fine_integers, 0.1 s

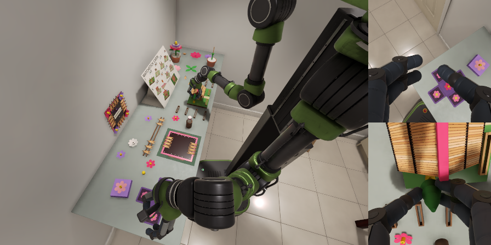R 277 -453 83, -2 1 -100, -96 27 3, 14, tips 0 -16 145, 12 16 147, -12 16 146. L 482 399 421, 43 30 -85, 57 -82 0, 20, tips 0 19 145, 12 -18 147, -12 -18 147. Base. Camera 418 459 935, -5 -61 -79, -100 2 5
27736,-45280,8297,18868,-24982,-365,1446,0,-1589,14513,1151,1562,14652,-1152,1573,14648,48171,39888,42069,-27423,-8577,-7766,1961,0,1913,14549,1151,-1758,14684,-1152,-1758,14684,0,0,0

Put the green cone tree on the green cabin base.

27721,-45350,7864,18826,-24919,-461,48,0,-859,14287,1152,907,14445,-1152,788,14361,48181,39875,42065,-27426,-8579,-7761,1968,0,1939,14556,1152,-1794,14716,-1152,-1795,14716,-5,-12,0
